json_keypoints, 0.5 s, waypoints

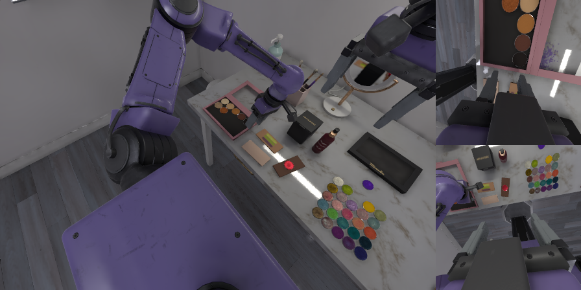R 418 73 373, 0 0 -100, 0 -100 0, 94. L 456 287 55, -26 17 -95, 96 -7 -27, 44. Camera 91 52 600, 31 39 -87, 78 -62 0
{"right": {"points": [417.5, 73.0, 492.8, 417.5, 130.1, 372.8, 417.5, 16.1, 372.7]}, "left": {"points": [487.0, 266.4, 169.3, 487.0, 284.4, 46.4, 425.5, 289.0, 63.8]}}

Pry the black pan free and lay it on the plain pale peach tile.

{"right": {"points": [417.4, 72.6, 492.9, 417.3, 129.7, 372.9, 417.4, 15.7, 372.8]}, "left": {"points": [494.2, 297.2, 167.3, 488.3, 321.1, 45.6, 427.3, 319.8, 65.2]}}
